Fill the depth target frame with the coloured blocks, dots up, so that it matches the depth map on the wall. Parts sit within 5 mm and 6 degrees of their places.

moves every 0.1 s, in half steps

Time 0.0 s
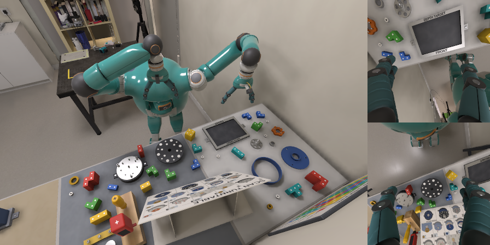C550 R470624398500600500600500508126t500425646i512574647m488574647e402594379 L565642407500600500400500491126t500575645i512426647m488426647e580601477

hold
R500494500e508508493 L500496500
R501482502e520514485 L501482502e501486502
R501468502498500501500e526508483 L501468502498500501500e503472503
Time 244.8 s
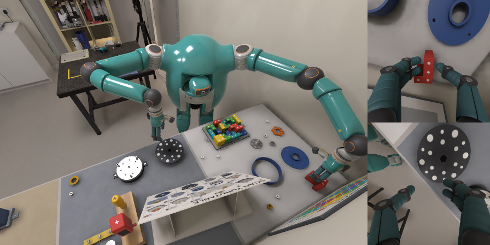C550 R466666375501600499480499402056t500463646i512536647m488536647e397599406 L642676321500600500577500564027t500523645i512478647m488478646e628602393

L500504500i500506500
L500502500t500495500i500506500m500505500
Lt500495500i500506500m500505500
Li500506500
Lt500497499i500503499m500502500
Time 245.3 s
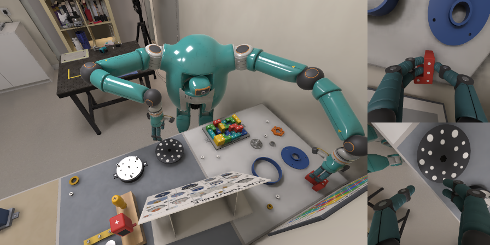C550 R466666375501600499480499402056t500463646i512536647m488536647e397599406 L642677321500600500577500564018t500519646i512484648m488483647e628603393

Lt500492497i500507497m500506498
Lt500486494i500511495m500510496
L500496500t500485493i500513494m500511495
L500474500t500484493i500513495m500512495
L498444501m500511496e500466506
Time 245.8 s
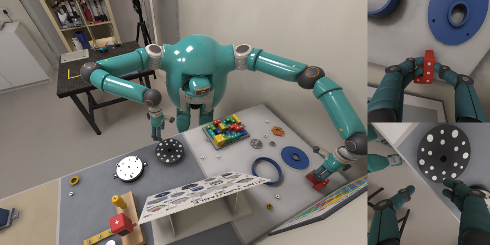C550 R466666375501600499480499402056t500463646i512536647m488536647e397599406 L642673321500600500577500564016t500517645i512484647m488484646e628602393

L487414500500502500500t500485494e499450511
L467398502500508500500e501442516
L433422508500518500500e504446520
L402454509500530500500
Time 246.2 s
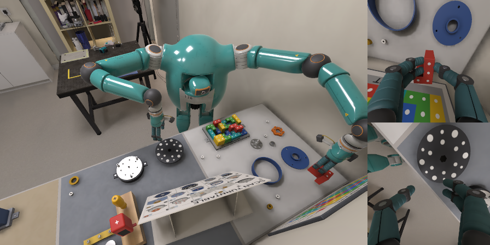C550 R466666375501600499480499402056t500463646i512536647m488536647e397599406 L632656322501600499583500556016t500517645i512484647m488484646e629590397

L386484513500540500500
L384494511501544502500
L384500513501548502500
L387500516500552500500
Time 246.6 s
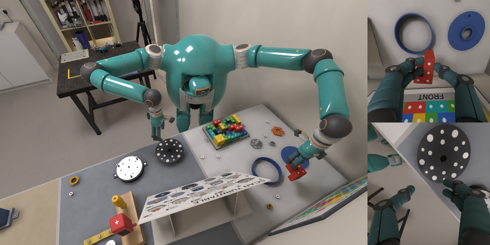C550 R466666375501600499480499402056t500463646i512536647m488536647e397599406 L608655325501600499597499525016t500517645i512484647m488484646e628586397

L392500523500552500500
L396498530501554502500
L402500541501556502500e488484496
L408500552500556500500
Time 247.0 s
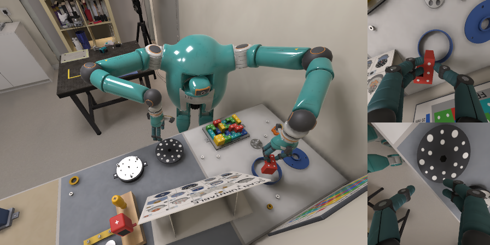C550 R466666375501600499480499402056t500463646i512536647m488536647e397599406 L586655332501600499599499485016t500517645i512484647m488484646e625583395

L415500562500556500500
L423498572501556502500
L430500582503556501500
L437500588502556499500
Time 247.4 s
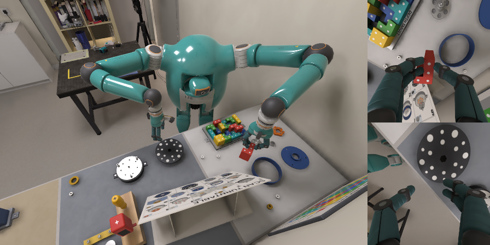C550 R466666375501600499480499402056t500463646i512536647m488536647e397599406 L570655348501600499584498446016t500517645i512484647m488484646e624580396

L443500595500552500500
L449498599501550502500e504484513
L452498602503548501500
L452500604503544501500
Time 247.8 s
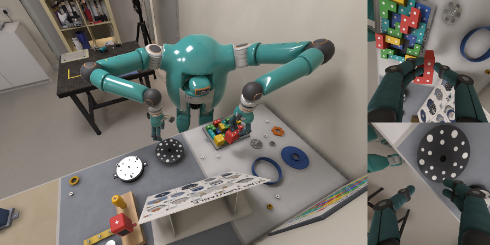C550 R466666375501600499480499402056t500463646i512536647m488536647e397599406 L559655370501600498558498419016t500517645i512484647m488484646e625577399

L456508601502538499500
L460512589500530500500
L471518560501520502500
L487524530503510501500e487502487
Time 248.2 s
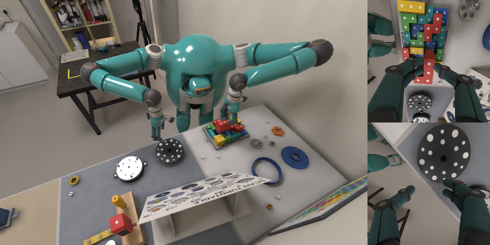C550 R466666375501600499480499402056t500463646i512536647m488536647e397599406 L551658386501600498541498409016t500517645i512484647m488484646e622577396

L497520509
L499512503
L500504500
hold
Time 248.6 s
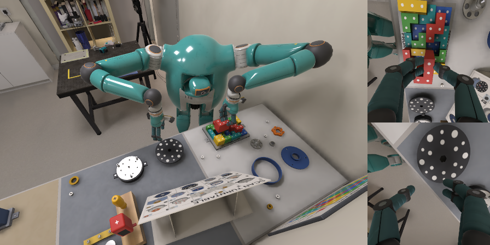C550 R466666375501600499480499402056t500463646i512536647m488536647e397599406 L551661386501600498541498409016t500517645i512484647m488484646e621577395

hold
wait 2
L499506498499498503500
L499510498497496505500
L500512500
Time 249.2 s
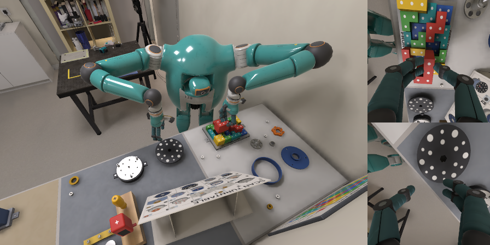C550 R466666375501600499480499402056t500463646i512536647m488536647e397599406 L551662386499600498542498409016t500517645i512484647m488484646e621578395

L500510500
L500516500
L500520500500498500500
L500518500
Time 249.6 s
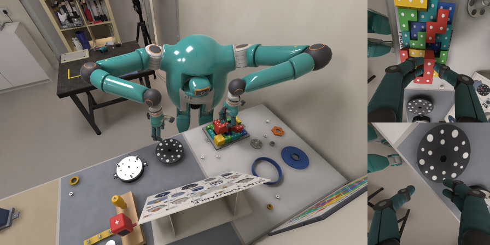C550 R466666375501600499480499402056t500463646i512536647m488536647e397599406 L551665386499600498543498410016t500517645i512484647m488484646e621580394

L500512500
L500506500
hold
hold
